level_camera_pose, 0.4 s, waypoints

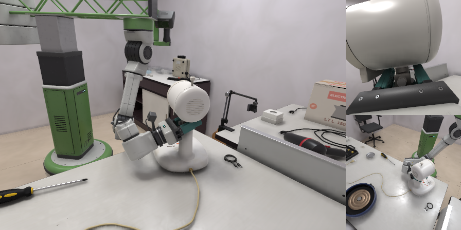R 85 263 652, 88 -40 27, 29 -1 -96, 49. Camera 442, 1 36 93, 100 -4 0
R521566413588460527529499404049

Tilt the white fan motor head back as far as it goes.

R521566413588460527529499404062
